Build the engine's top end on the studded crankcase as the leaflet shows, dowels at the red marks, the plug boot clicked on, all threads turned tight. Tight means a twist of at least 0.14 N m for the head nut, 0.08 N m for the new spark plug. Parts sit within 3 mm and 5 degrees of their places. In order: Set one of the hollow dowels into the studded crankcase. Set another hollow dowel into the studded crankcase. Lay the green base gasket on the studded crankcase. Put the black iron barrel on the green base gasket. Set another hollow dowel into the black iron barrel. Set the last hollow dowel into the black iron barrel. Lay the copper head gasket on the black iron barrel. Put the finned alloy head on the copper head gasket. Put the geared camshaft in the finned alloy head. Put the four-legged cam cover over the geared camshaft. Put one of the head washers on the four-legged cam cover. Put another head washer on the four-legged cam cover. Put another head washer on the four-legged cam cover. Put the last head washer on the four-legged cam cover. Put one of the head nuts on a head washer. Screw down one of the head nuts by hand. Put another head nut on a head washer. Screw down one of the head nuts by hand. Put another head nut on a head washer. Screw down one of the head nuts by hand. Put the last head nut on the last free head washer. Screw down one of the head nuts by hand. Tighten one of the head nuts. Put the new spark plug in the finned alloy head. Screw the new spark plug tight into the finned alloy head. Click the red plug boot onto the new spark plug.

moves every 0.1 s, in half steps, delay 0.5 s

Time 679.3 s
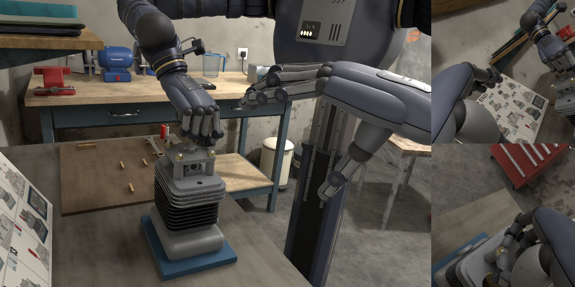C522 R497557398500600500576500435000t518537605i519560608m507544564r490541557l479541552e450496484 L524529334449576540560565453096t515512623i521394624m504393625r487393621l472397603e613524355

R495500496500514500500
R494500498499526502500
R492500498499538502500e496482513
R492500498500544500500e496482511
R492500498500546500500e496488511
R492500498500538500500e498494508
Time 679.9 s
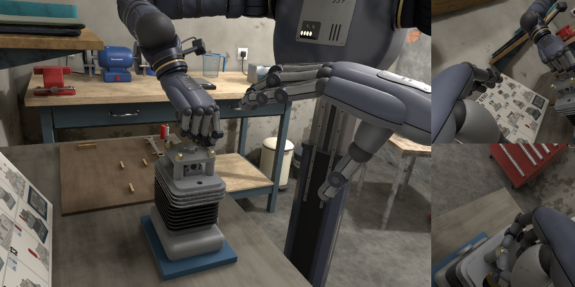C522 R497557398500600500575500434000t518537605i519560608m506545563r490542556l478542551e449496485 L524529334449576540560565453096t515512623i521394624m504393625r487393621l472397603e613524355

R492500498500526500500e499496504
R492500498500516500500e499496502
hold
hold
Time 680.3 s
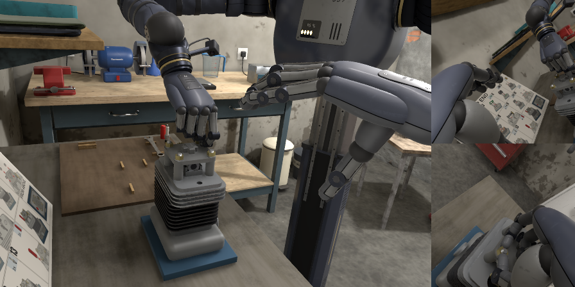C522 R497557398500600500556501417000t518537605i519560608m506545563r490542556l478542551e449493487 L524529334449576540560565453096t515512623i521394624m504393625r487393621l472397603e613524355

R492500498500518500500
R492500500500534500500
R492500500499540502500
R490500499499538502500
